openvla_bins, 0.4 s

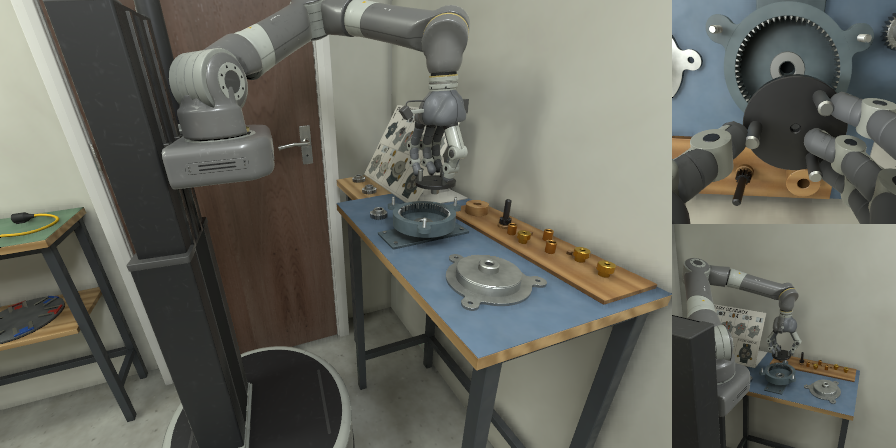R 243 -131 770, 7 91 41, -30 -37 88, 44, tips 0 -41 175, 30 43 178, 0 26 176, -30 42 178. Camera 372, -7 -91 -41

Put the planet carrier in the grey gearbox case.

110 168 134 128 128 128 49 128 128 128 128 128 128 128 128 128 128 128 128
